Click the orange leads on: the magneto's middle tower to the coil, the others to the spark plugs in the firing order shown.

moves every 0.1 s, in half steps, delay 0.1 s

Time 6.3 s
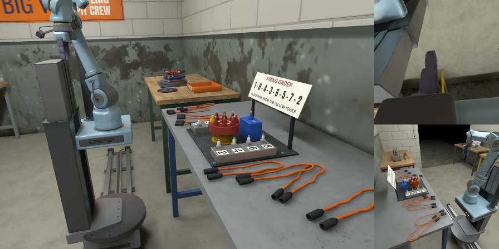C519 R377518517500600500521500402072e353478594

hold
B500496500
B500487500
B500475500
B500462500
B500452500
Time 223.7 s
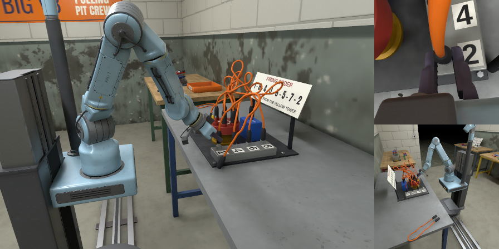C519 R525594476572568515521500402018e454493435

R500498502
hold
hold
R500496502
R500494502502500498500
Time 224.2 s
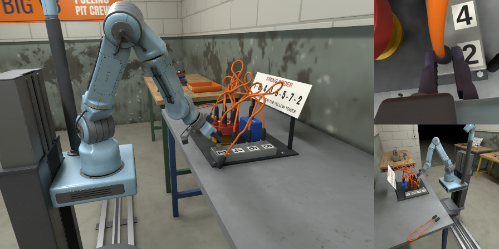C519 R525594476572568515521500402018e454492436

R500488500502506498500
R500484500502510498500
R500492500500498498500
R500504500500482500500
R500508498500482500500
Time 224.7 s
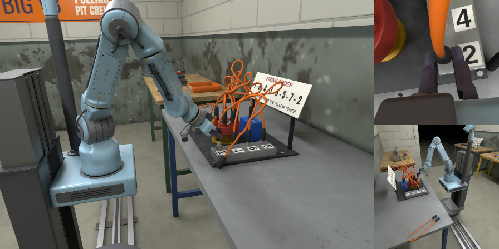C519 R525592476572567517523500403018e452492435

R498508500500490500500
R500510502500502500500
R502510500500512500500
R500508502
R500508500
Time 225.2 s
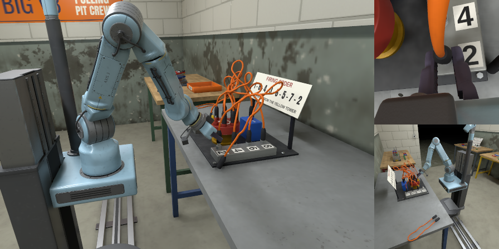C519 R525595476572567516522500402018e454493434

hold
hold
R500500502
hold
R500500502500500500510
R500500500500500500507
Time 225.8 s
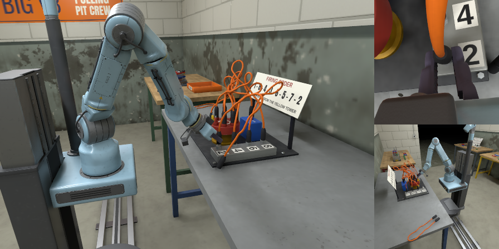C519 R525595476572567516522500402018e455494434

R500500500
hold
hold
R500496502500502502500
R501492504499502504500
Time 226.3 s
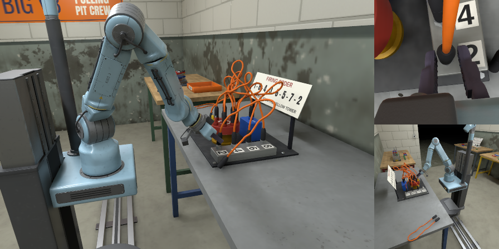C519 R525595476572567516522500402025e455493435

R500492502499500506500
R502492500499500506500
hold
R500498500
R499500496
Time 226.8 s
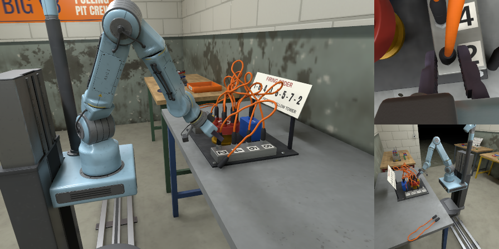C519 R525593476569570515521500402025e453491438

R500500498500500500475
hold
hold
hold
hold
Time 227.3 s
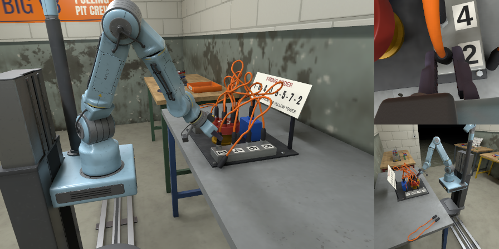C519 R525593476569570515521500402018e453491438

hold
hold
hold
R500502500500500498500
R498502500501500494500
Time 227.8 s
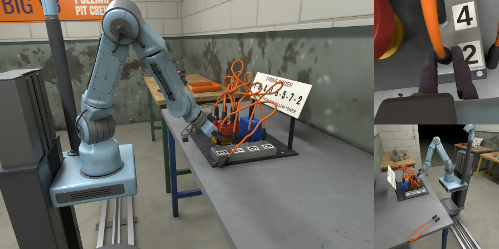C519 R525593476570570515521500402018e453491438

R498500500503500493500
R498500500503500493500
R500504500
R500514500500500498500
R500532500
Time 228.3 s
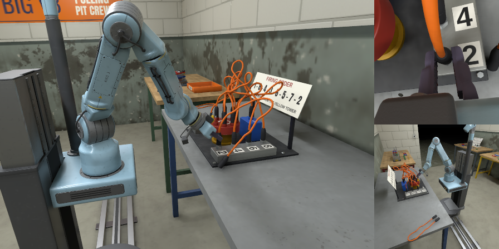C519 R525594476573566516521500402018e455493434

R500546502e546542472
R500550502
R500544500
R500506502
R498482502
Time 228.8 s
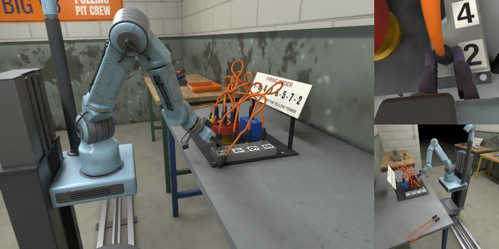C519 R525598476575564516521500402017e458497431

R498474502
R500480502
hold
hold
hold
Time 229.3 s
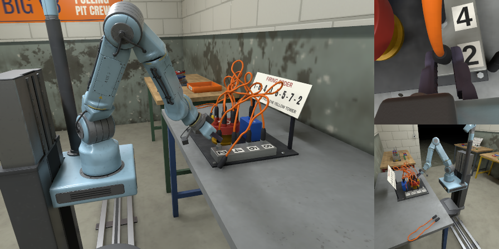C519 R525594476573566515521500402017e454493434

hold
hold
hold
hold
hold
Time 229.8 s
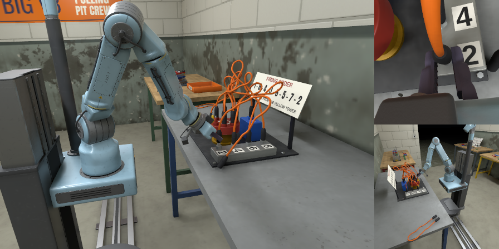C519 R525594476573566515521500402017e454493434

R500512502
R500522502500498500510
R500518502500498500508
hold
hold
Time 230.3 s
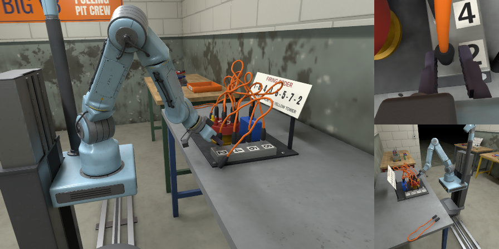C519 R525597476573566516522500402025e458496433

hold
R500494500500500502500
R498488502499500504500
R498482502497500507500
R500478502497500509500
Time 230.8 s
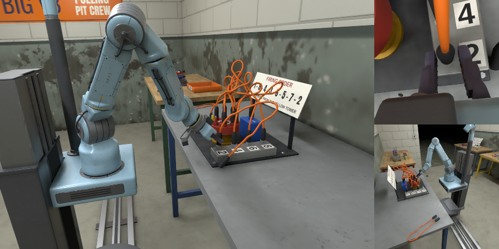C519 R525595476571569515522499402025e455492436

R502476502499500506500
R502476500
R500480498
R500486500
R502494498
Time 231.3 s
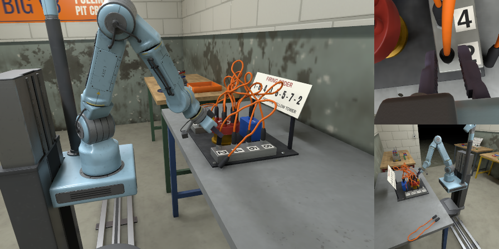C519 R525589476569571515522500402025e449487442

R503498495
hold
hold
R500500500500500500475
hold
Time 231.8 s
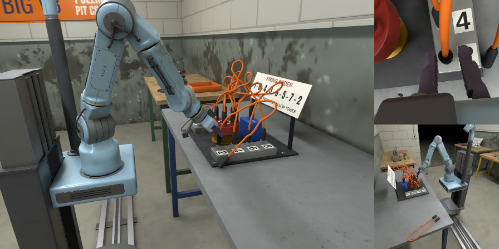C519 R526589476569571515522500402019e448487441

hold
hold
hold
hold
hold
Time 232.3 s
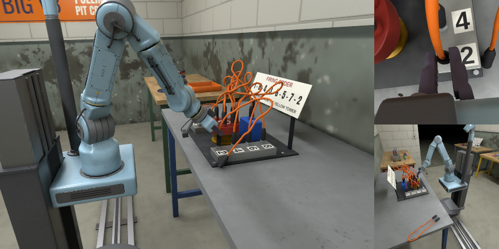C519 R526589476569571515522500402014e448487442

hold
R500508502
R500514502
R502520502
R503526504
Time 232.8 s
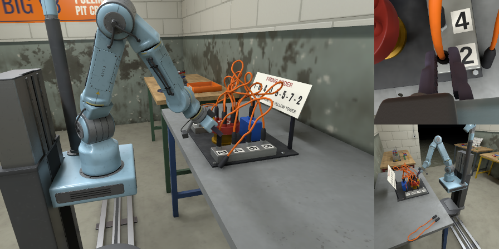C519 R525589475570570515521499402014e449488441

R505532503e527522477
R505536505
R505538505
hold
hold
